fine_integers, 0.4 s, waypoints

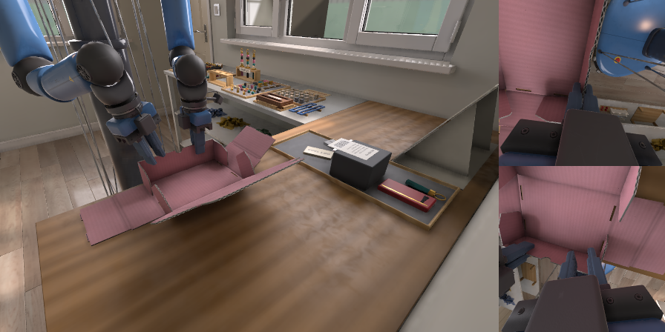R 412 -50 864, -1 26 -97, 35 -90 -25, 21. L 364 94 817, -4 0 -100, -100 1 4, 6. Base. Camera 963 -205 1158, -66 54 -53, 64 77 0
41243,-5044,86422,-28347,-5126,-515,2054,36435,9356,81701,21932,-22105,-403,640,0,0,0

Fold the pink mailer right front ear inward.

43662,-6424,86982,-27292,-12172,-155,5374,36355,9320,81450,22024,-22042,-390,0,2,-2,0
